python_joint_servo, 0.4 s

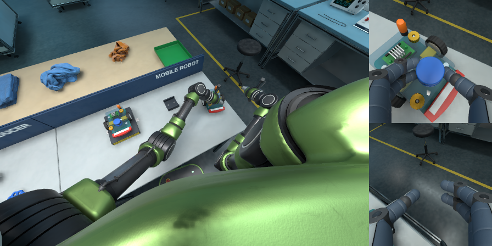R joints 57 -2 123 50 -80 67, 446 -586 1032, 58 -58 -58, -71 -71 0, 32, tips 0 -25 146, 12 24 146, -12 24 147. L joints -48 38 59 51 -72 56, 500 -396 950, 34 -58 -74, -86 -51 0, 32, tips 0 24 144, 12 -24 146, -12 -26 146. Torso joints 649. Base. Camera 91 -23 1633, 41 -14 -90, -33 -94 0
right.servo_j([0.993, -0.030, 2.150, 0.878, -1.389, 1.170])
right.gripper.move(0.032)
right.move_thumb(0.000, -0.025, 0.146)
right.move_index(0.012, 0.024, 0.146)
right.move_middle(-0.012, 0.024, 0.147)
left.servo_j([-0.839, 0.655, 1.023, 0.885, -1.249, 0.985])
left.gripper.move(0.032)
left.move_thumb(0.000, 0.024, 0.144)
left.move_index(0.012, -0.024, 0.146)
left.move_middle(-0.012, -0.026, 0.146)
torso.move(0.649)
base.move(0.000, 0.000, 0.000)

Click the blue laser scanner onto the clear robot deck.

right.gripper.move(0.031)
right.move_index(0.012, 0.024, 0.147)
left.servo_j([-0.834, 0.669, 0.978, 0.907, -1.236, 0.962])
left.gripper.move(0.017)
left.move_thumb(0.000, -0.009, 0.128)
left.move_index(0.012, 0.005, 0.134)
left.move_middle(-0.012, 0.003, 0.135)
